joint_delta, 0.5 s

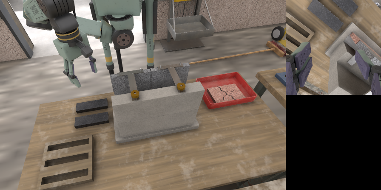R joints 71 112 -57 108 -57 111 -5, 594 -66 308, 0 1 -100, -82 58 0, 72. Torso joints 598. Base. Camera 1032 191 711, -66 -8 -75, -8 100 -4

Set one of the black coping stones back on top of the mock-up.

R594445396590419403197500 B500500500
